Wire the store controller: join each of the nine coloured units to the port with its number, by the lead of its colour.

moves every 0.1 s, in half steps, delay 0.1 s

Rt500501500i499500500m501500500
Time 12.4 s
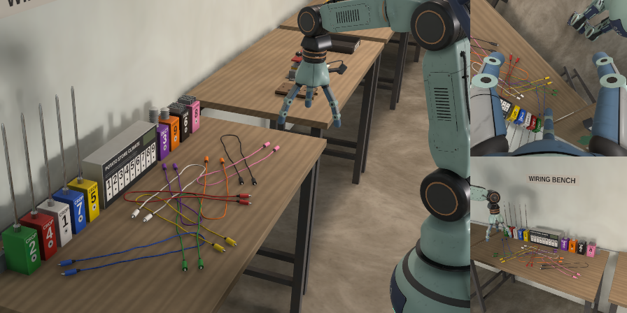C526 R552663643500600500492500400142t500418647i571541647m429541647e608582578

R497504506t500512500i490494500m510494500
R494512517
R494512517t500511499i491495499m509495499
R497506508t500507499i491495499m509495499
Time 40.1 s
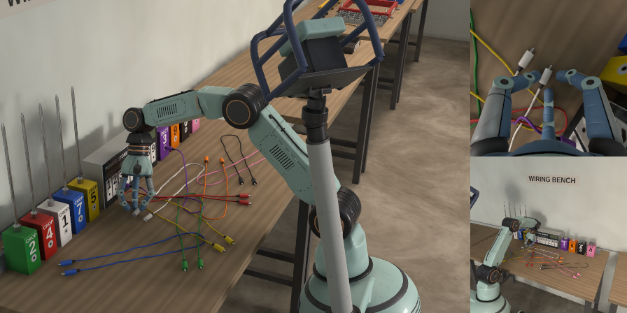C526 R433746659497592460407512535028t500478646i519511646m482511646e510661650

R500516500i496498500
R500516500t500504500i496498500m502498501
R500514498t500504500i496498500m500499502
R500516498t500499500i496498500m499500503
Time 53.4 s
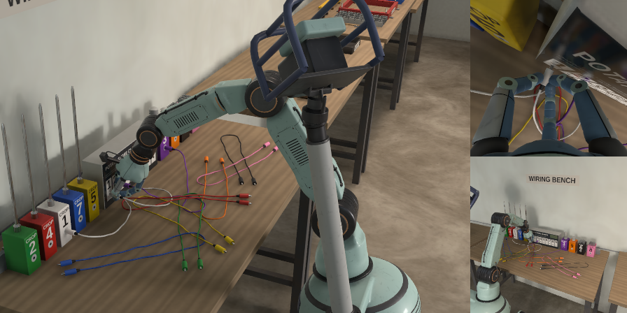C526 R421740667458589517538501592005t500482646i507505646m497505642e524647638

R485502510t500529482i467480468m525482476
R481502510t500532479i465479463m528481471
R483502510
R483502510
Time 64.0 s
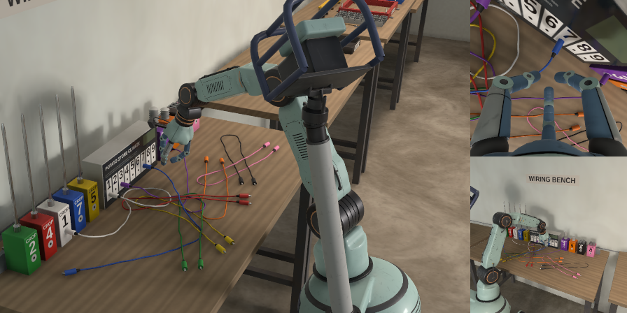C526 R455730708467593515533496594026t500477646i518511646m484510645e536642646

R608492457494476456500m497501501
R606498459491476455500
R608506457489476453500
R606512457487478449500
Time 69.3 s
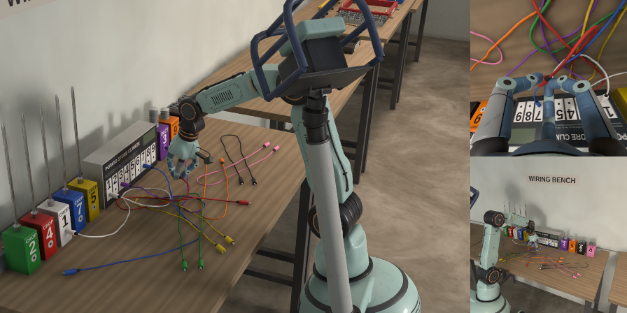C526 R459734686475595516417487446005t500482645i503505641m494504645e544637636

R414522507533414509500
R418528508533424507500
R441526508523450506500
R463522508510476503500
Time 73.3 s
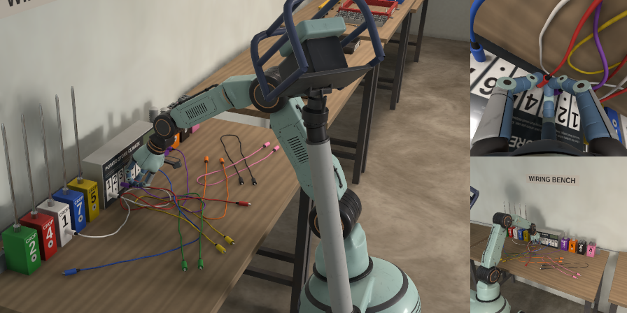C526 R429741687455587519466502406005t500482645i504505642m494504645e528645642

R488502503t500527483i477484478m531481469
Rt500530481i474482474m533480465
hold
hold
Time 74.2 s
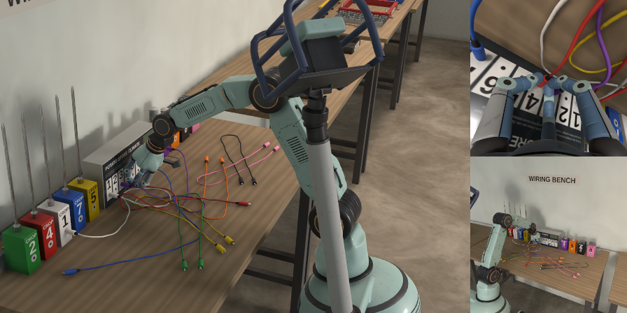C526 R429741687455587519466502406005t500482645i504505641m495504645e527645643

R510500495t500527484i477484479m531481470
R512500495t500530481i475482474m533480465
R510500497t500525486i479485481m529482473
R516502500t500521489i483487486m525485478
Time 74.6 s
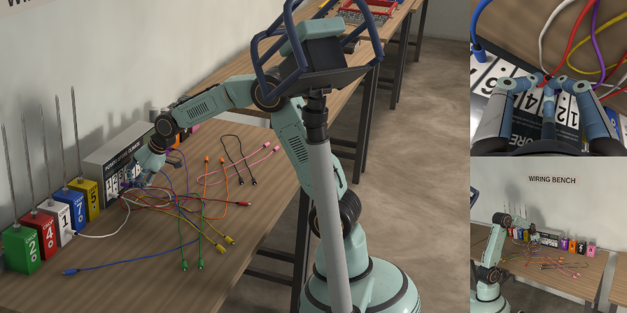C526 R430740686454587519466502406005t500482645i504505641m495504645e529645642

R525502506
R529502507
R527502505
R517502504500500498500
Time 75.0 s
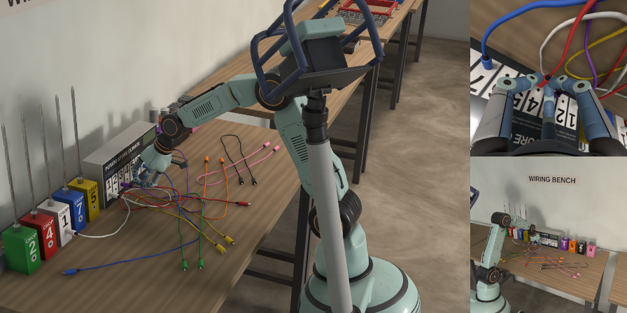C526 R435741687454587519466502406005t500482645i504505642m495504645e532643641

hold
hold
hold
R522486502
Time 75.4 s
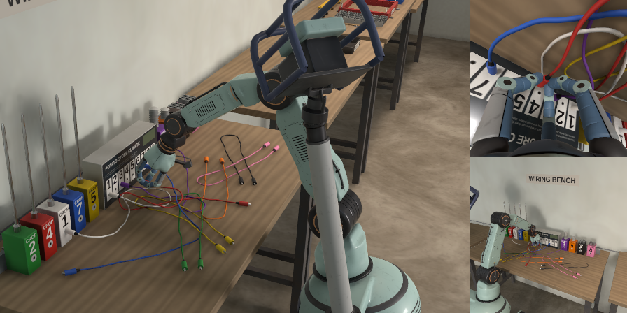C526 R437741688455587518466503406005t500482645i504505642m495504645e533642641

R545474509
R568478535502498498500
R577492560502500496500
R574512575497502494500
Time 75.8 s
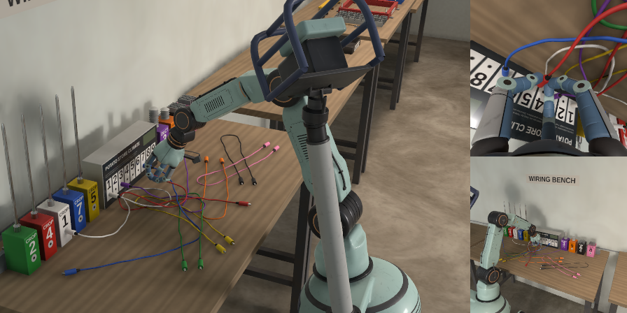C526 R449737693456588519467504406005t500482645i504505642m495504645e540639639

R561530570495502492500t500525486i480486482m528483474
R537536550497500492500t500522488i483487486m525485478
R517536526497498492500
R507530509
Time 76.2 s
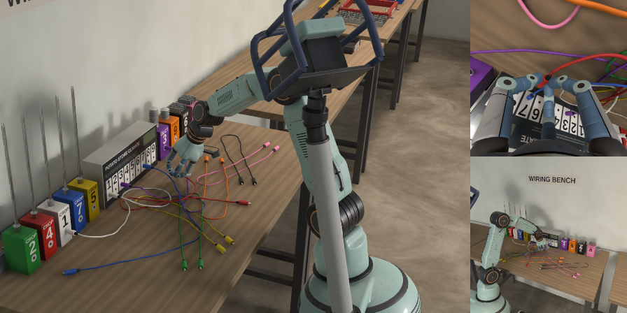C526 R460743706460590516467502406005t500482645i504505642m495504645e538641645

R502522502
R500516498
R500508498t500517492i487490490m520488485
R500502500t500506498i495496497m507496496
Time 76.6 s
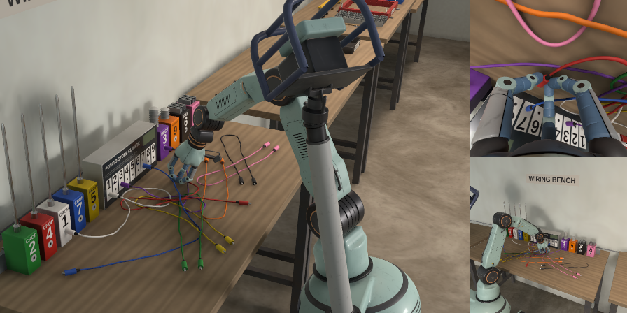C526 R461748707461591516467502406005t500482645i504505642m495504645e537642646

R500498500t500499500i501500500m499500500
R500492500t500497500i503501500m498502500
R500484500t500496499i504502500m496502499
R500474500t500494500i510504503m489506500
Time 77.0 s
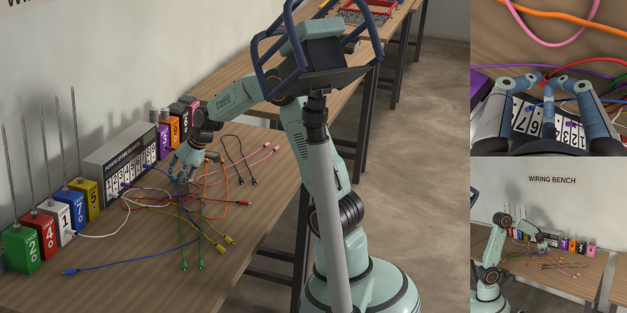C526 R461747707461591516467502406010t500479646i505506642m492505646e537642646

R500468500t500496501i511505504
R500478500t500501501i510504504m491505501
R500492500i507502502
Ri504501501
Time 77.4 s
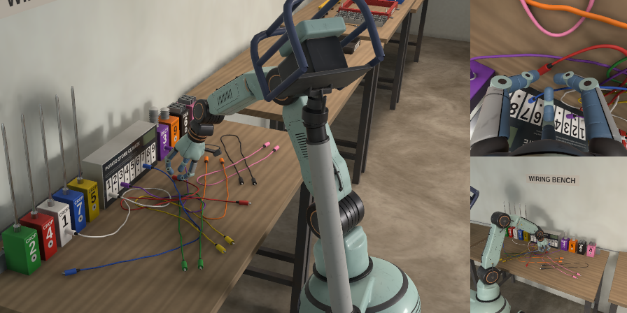C526 R461742706461591516467502406027t500475646i516510645m483510646e539640644

hold
R498496496
R490482481500496504500
R480468458501494506500
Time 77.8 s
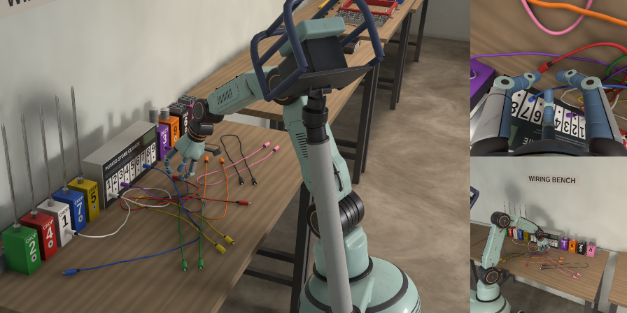C526 R460741706461591516467502406029t500477647i519511646m481512647e539640644

R466466425489508509500
R454470400475524511500
R448476389465540510500
R446484389457552508500
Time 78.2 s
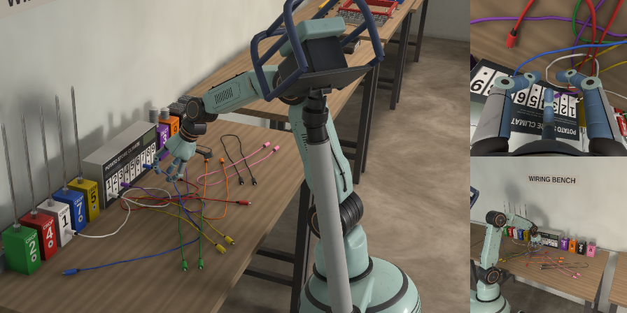C526 R452734688456589510457489410029t500477647i519511646m481512647e543638638

R446488387450560507500
R444490385446566504500
R446492389446568500500
R446496389445570496500
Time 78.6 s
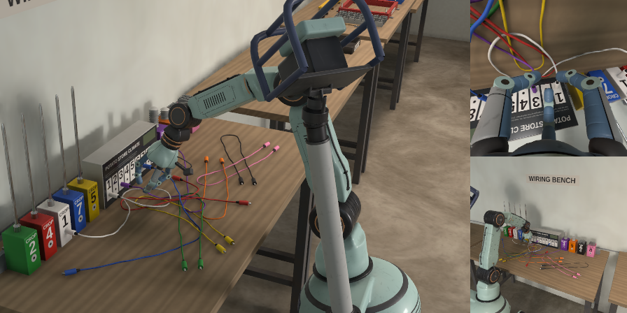C526 R440731662455589499424460449029t500477647i519511646m481512647e542637635

R446498389447572491500
R446500389447574489500
R445500391448574487500
R445502391450574485500
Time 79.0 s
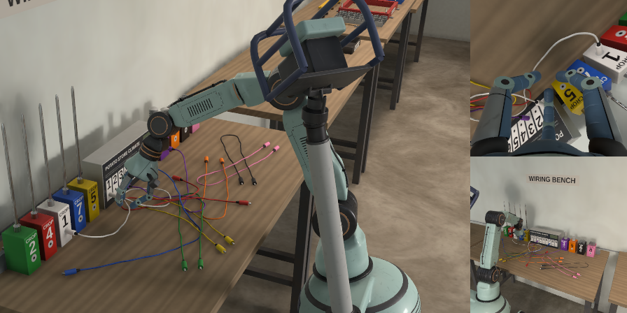C526 R427730635458590487411461521029t500477647i519511646m481512647e533641633

R444506387452574483500
R444508385454572483500
R444510385456570482500
R444514385458566482500
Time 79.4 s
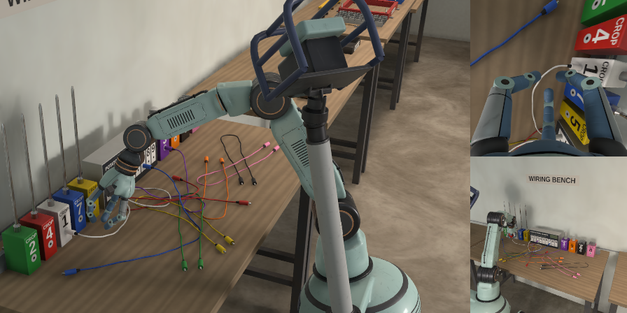C526 R416732613460590480430485570029t500477647i519511646m481512647e525645630

R446520389464556484500
R449524399471544487500
R462528425483524492500
R478528458494504497500
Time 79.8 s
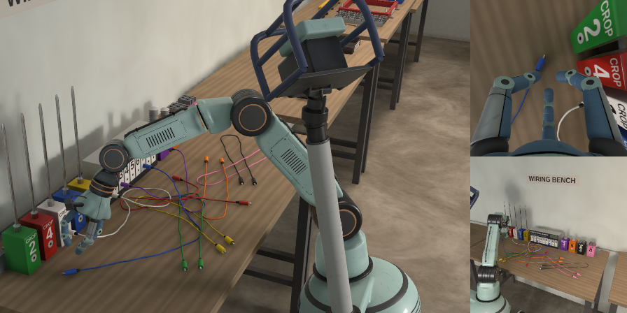C526 R406736589462589474461511592029t500477647i519511646m481512647e512653622

R490518481
hold
hold
hold
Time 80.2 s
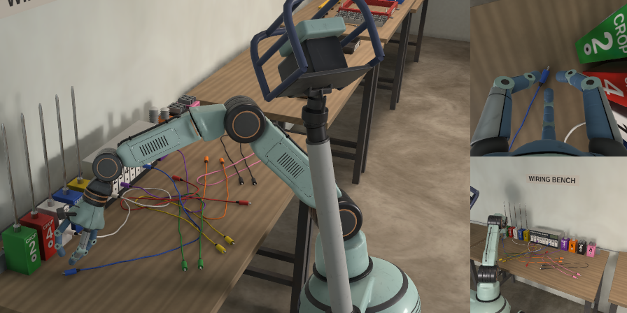C526 R404739586463589473461512591029t500477647i519511646m481512647e508657620

R500512502500496500500
R502524502500494500500
R500528500
R500526500
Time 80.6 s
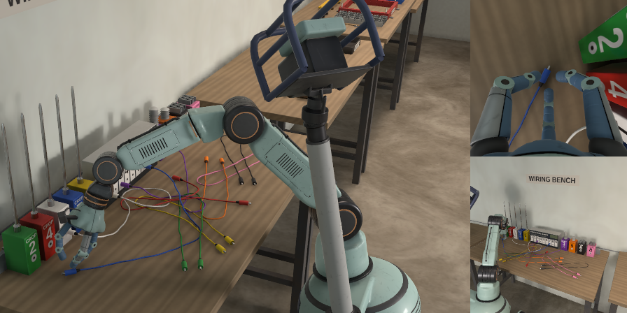C526 R404742586464589472459512590029t500477647i519511646m481512647e508658620

R500522500
R500516500t500505500i497498500m504497500
R500514500
R500514500t500505500i496498500
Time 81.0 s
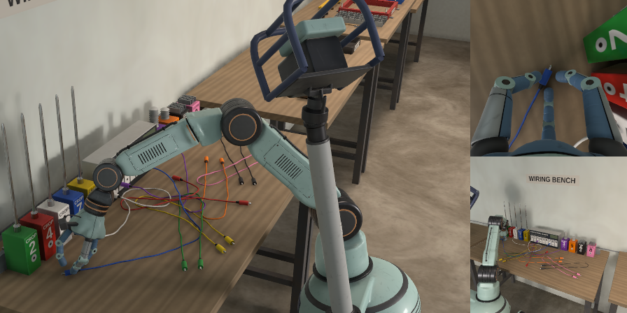C526 R404746586464589472459512590025t500480647i518511646m483510646e506659620

R500514500t500505500i496498500m502498501
R500516500t500499500i496498500m501499501
R498516498t500499500i496498500m501499502
R498518498i496498500m495502502
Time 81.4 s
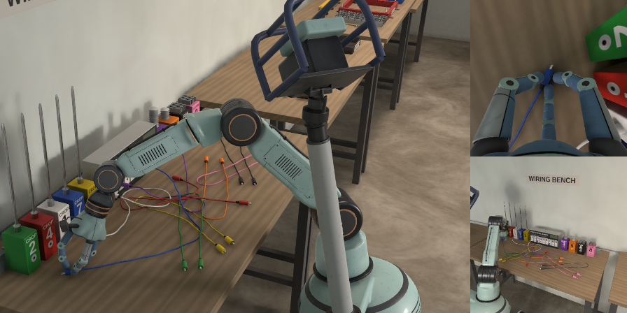C526 R404748586463589472459512590015t500481647i514508646m491506644e506659620

R498518498i496498501
R498520498i496498500
Ri496497500
Ri495497499
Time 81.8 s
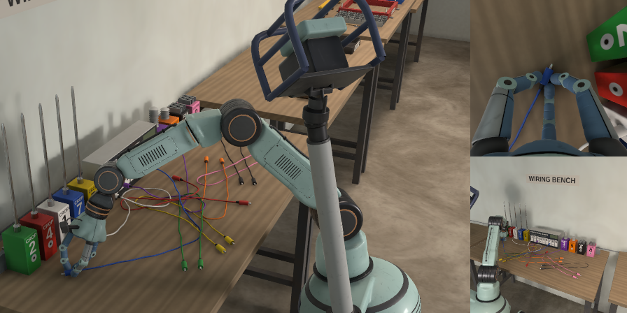C526 R404749586463588471459512590011t500480647i510506647m493506642e506659620

Ri495497500
Rt500504498i497498498m494502503
Rt500509496i491495494m501498500
Rt500520490i480488483m513491492
R498516500t500530483i469481471m523485481
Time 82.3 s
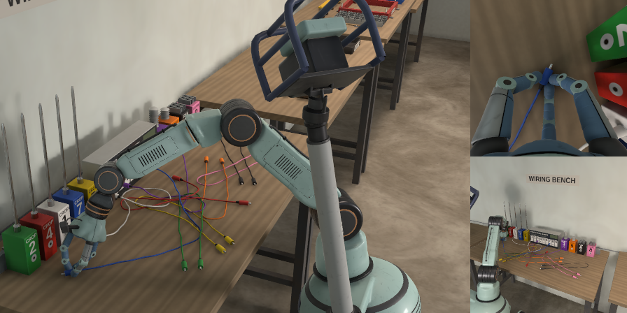C526 R404749586463588471459512590008t500480646i507505646m494505642e506660620

R498508500t500533479i467480465m527483475
R498498502i467480467
R498476502
R500452504500500502500t500529483i469480469m523484479
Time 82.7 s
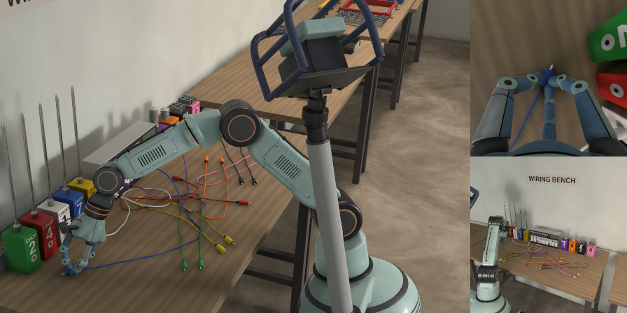C526 R404749586464589471459513590005t500483645i505505645m496505641e506660620

R510436517500502504500t500523488i474483477m518487486
R520434538500510504500t500522488i475483478m517487486
R535444571504536500500
R544462598507560493500m517487486
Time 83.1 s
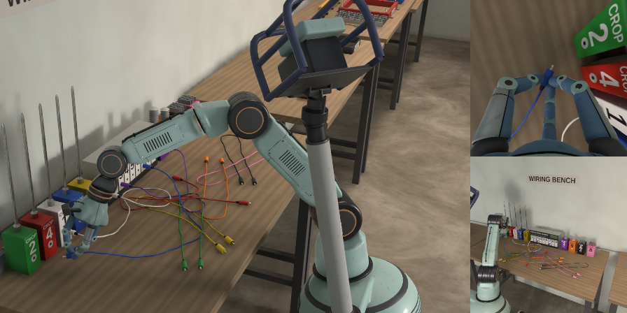C526 R406736590461588473462511592006t500483646i505505645m495506641e512654622

R543482610509574493500t500525486i472482474m520485483
R538502613510578497500t500528483i469480470m523484479
R521520606508572501500t500530480i467479465m526482475
R506534594506562501500
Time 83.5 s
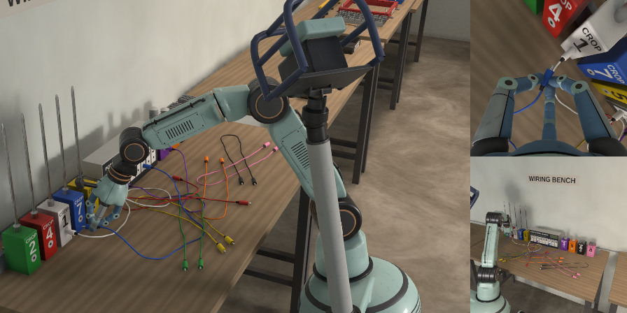C526 R415732617456590503519506598005t500483646i505505645m495506641e524645627

R492538563506542501500
R485532532504522500500
R489518513502510500500t500528483i469480469m524483478
R494506505t500522488i474483477m518486485
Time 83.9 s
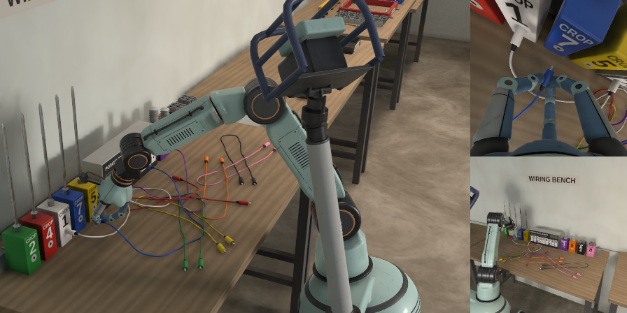C526 R414738629458589516543504590005t500483645i505505645m495506641e520648627

Rt500521488i476483478m517487486
R500500498
hold
hold
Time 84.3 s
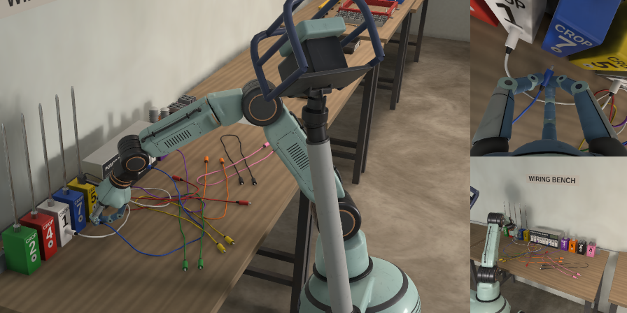C526 R414739629458589517544504590006t500483645i505505645m495506641e519648627

R483504506504492498500
R467508509505484493500
R471508509504488496500
R483502506502496500500
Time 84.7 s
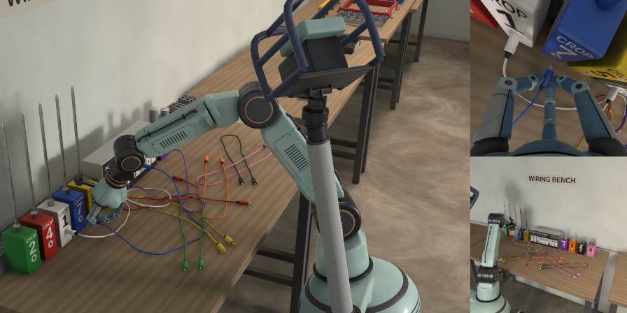C526 R410740630459590516539501592006t500483645i505505645m495506641e516651627

R490496505
R490500505
R488502505
R486500505
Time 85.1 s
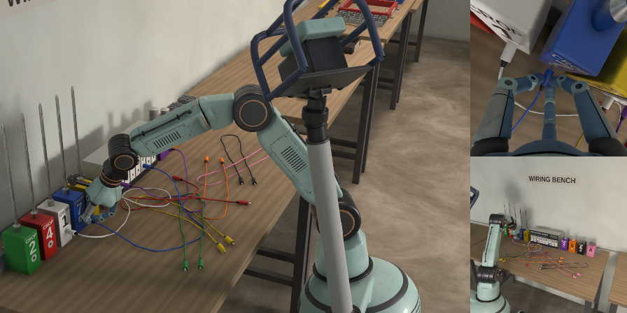C526 R407740631459590516537500593006t500483645i505505645m495506642e513653627

R485500508t500525486i473482474m520485483
R483502510t500527483i470480470m523484479
R481500510t500530481i468479466m526482475
R479500512t500530480
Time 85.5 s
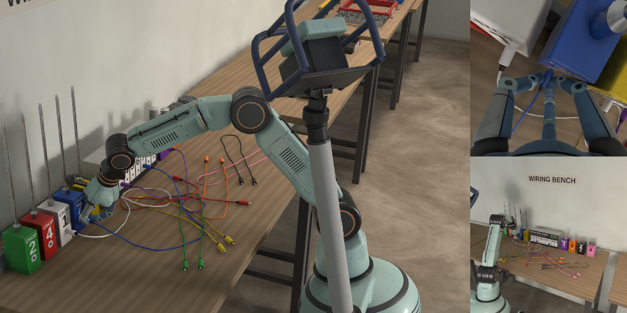C526 R405740632460590516537500593005t500483645i504505645m494505642e512654627

R481502512
hold
hold
R492502505t500523487i475483476m522486482
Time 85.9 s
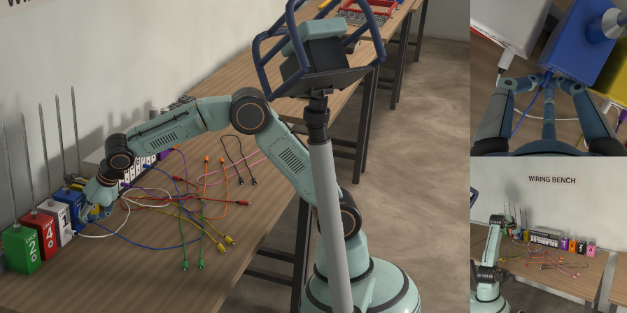C526 R405740632459589517537500593005t500483645i503505645m494505642e512654627

R502502500t500508496i490493493m508495495
R504500500t500499500i501500500m499500500
R504496500
R510484497t500498499i501501499m497501500
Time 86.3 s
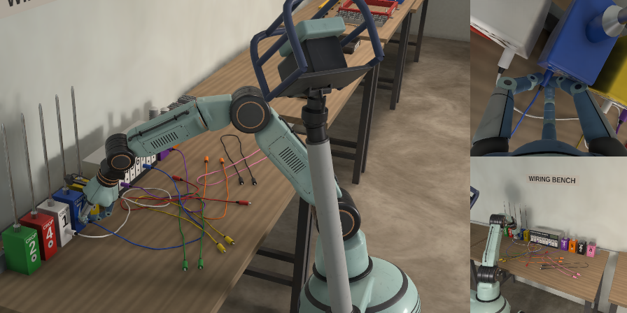C526 R405740632459590517537500593007t500481646i505506646m494506642e513653627

R518470498t500501499i499500499m499500500
R540462514498500498500t500496500i507504500m495503501
R562462538496500496500t500498501i512506501m493504503
R575468569494500497500t500498501i512505501m491504503
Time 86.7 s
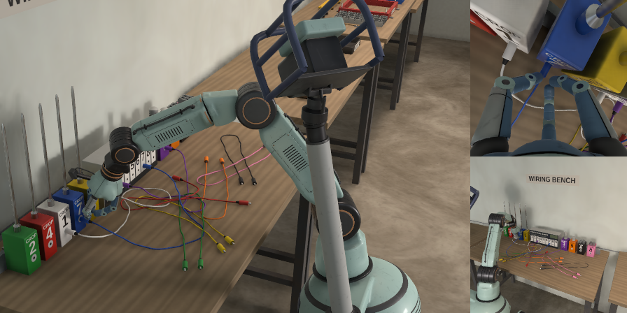C526 R410734633459590516537500593011t500480645i506507645m491507642e518649628

R578478593492500497500t500499501i509503501m493503503
R577488605492500497500m495502502
R575494607492502499500i503500500
R573498605492504503500m498501501
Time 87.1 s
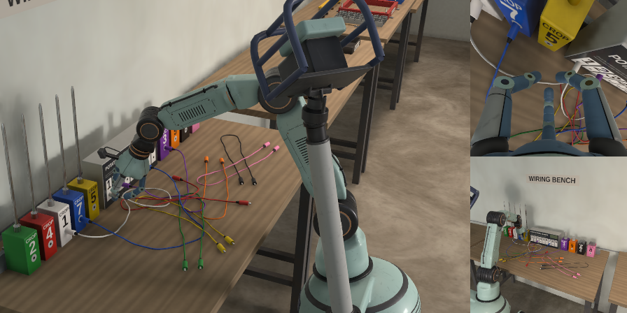C526 R427729652461591511537505593027t500478646i518512647m482511646e532641634

R571500607494504505500
R570504609498506504500
R568508612499508506500
R566514610501510508500
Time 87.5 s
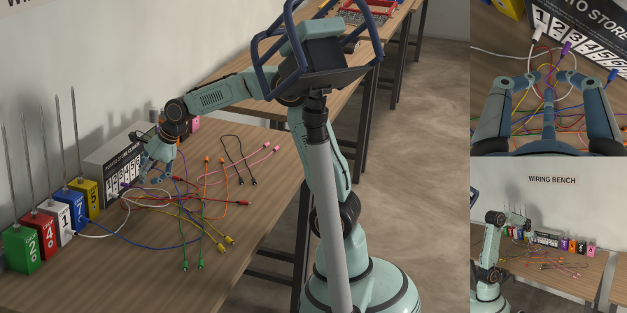C526 R444729679457590508541511590030t500477646i520511646m481512647e542638637

R565518608503512506500
R563524604504512504500
R556530597504512504500
R539534568502510500500
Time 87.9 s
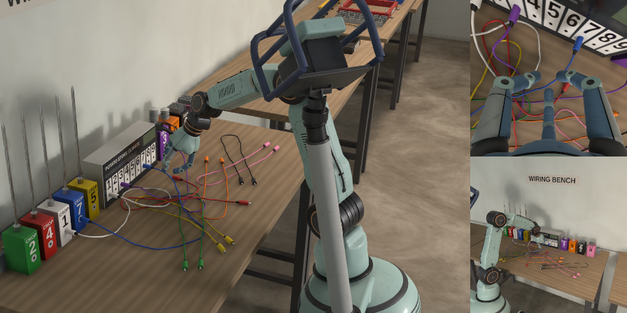C526 R458734703454588513548513587030t500477646i520511646m481512647e542638641

R522532540500508496500
R510520515
R502506504500502498500
hold
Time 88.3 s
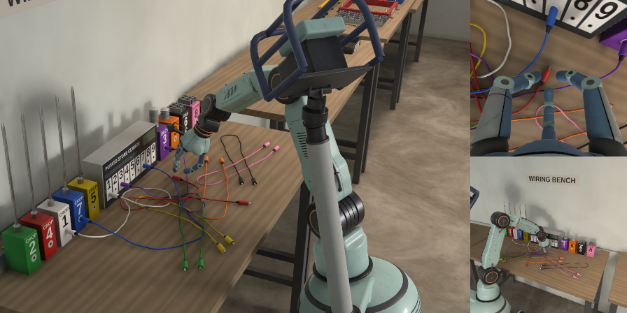C526 R463739710455588515552512584030t500477646i520511646m481512647e541640644

hold
R500512502
R500524504
R498528502
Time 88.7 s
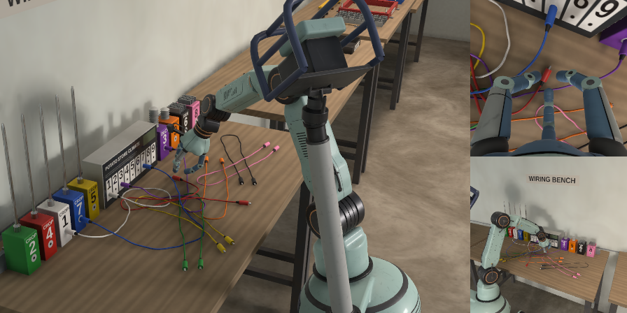C526 R463740711456588515552512584030t500477646i520511646m481512647e540640645

R500524500
R500520500
R500518500t500505500i496498500m504497500
R500516500
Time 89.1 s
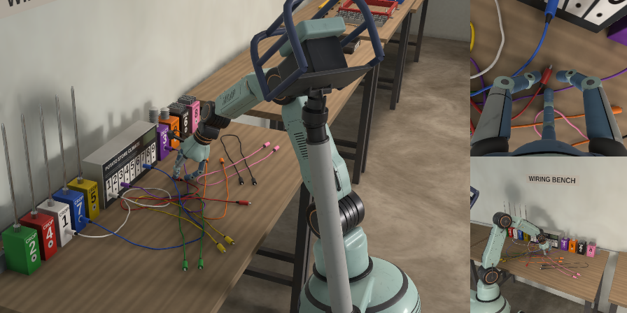C526 R463745711456588515553512584029t500477646i520511646m481511646e538641647

R496520500i496498500
R496518500t500505500i496498500m500499502
R496518498t500499500i496498500m499500503
R494520501t500499500i496498500m498500503
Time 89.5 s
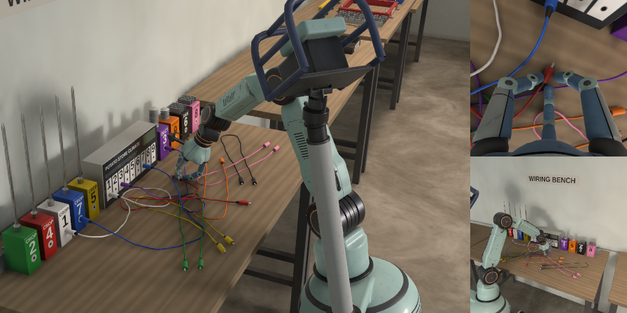C526 R463747711456589515553512584015t500483647i515509647m491507643e538642647

R494520501i496497500m497500504
R494520501i496497500m494502504
R494520501i496497500m491504505
R492520501i495498500m490504505
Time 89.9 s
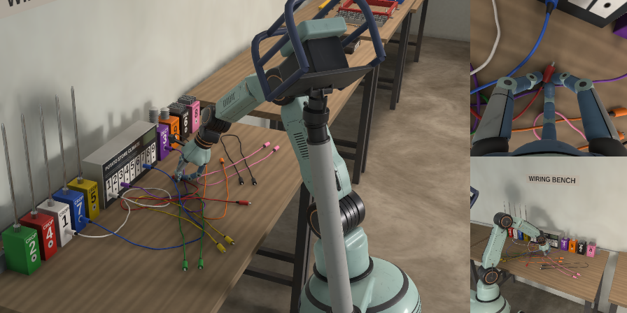C526 R464748711456589515553512584010t500480647i511506647m496504641e537642648

Ri499500499m491503505
Rt500505499i495497497m495501504
Rt500508497i491494494m499498502
Rt500513494i485491490m505495498
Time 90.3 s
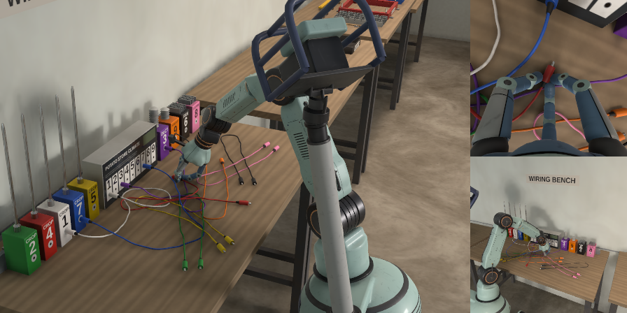C526 R463748711456588515553512584008t500481647i509506647m496505641e537642648

Rt500522488i474485480m515489489
R494516503t500532480i465480466m525483477
R496510502t500531480i465480465m525483476
R496500502
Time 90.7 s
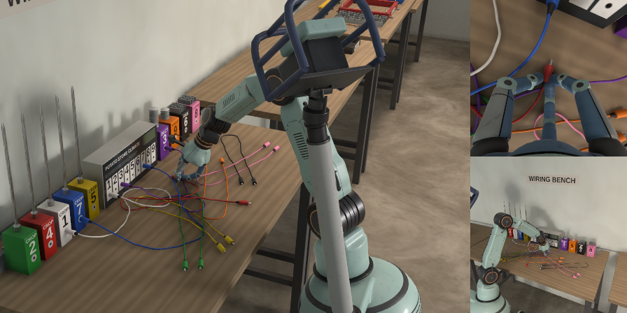C526 R463749711455588515552513584005t500482646i508504645m498504640e537642648

R496478502
R496454498
R493442487504498502500t500525485i470483473m520485481
R483442472508496503500t500521488i474485478m516487486
